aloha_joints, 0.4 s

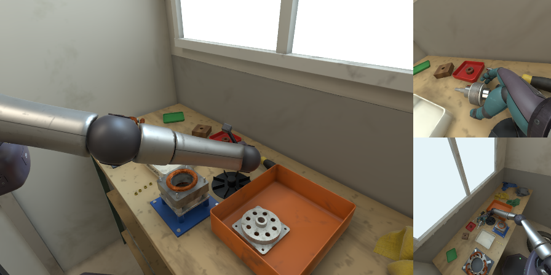R joints 42 103 59 31 -1 57 -41, 709 -123 850, -10 75 -65, 99 13 0, 77, tips 15 1 124, 24 92 125, 6 93 125, -10 40 65, -21 39 59. Torso joints 798. Base. Camera 221 -652 1360, 51 69 -51, 78 -62 -5
[0.741, 1.800, 1.028, 0.534, -0.014, 0.989, -0.711, 0.80, 0.015, 0.001, 0.124, 0.024, 0.092, 0.125, 0.006, 0.093, 0.125, -0.010, 0.040, 0.065, -0.021, 0.039, 0.059, 0.798, 0.000, 0.000, 0.000]

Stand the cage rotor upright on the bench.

[0.689, 1.392, 0.677, 1.111, -0.219, 0.336, -0.520, 0.80, 0.015, 0.000, 0.125, 0.024, 0.092, 0.125, 0.006, 0.092, 0.125, -0.010, 0.040, 0.066, -0.021, 0.039, 0.059, 0.798, 0.000, 0.000, 0.000]
